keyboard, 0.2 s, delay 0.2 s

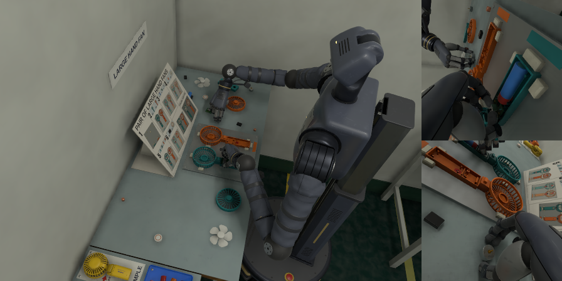R 115 1153 1133, 0 100 0, -40 0 -91, 34, tips 14 22 124, 23 72 126, 6 71 125, -10 40 66, -21 39 60. L 120 1147 853, -55 82 18, -25 5 -97, 2, tips 18 -34 106, 18 -57 108, 6 -44 68, -10 -42 60, -22 -41 55. Base. Camera 1169, 4 76 64, 100 -6 0

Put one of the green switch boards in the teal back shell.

R> x9 thumb 1 4 1 index 0 -6 0 middle 0 -6 0 L> r1 x1 thumb 1 2 1 index -1 -3 2
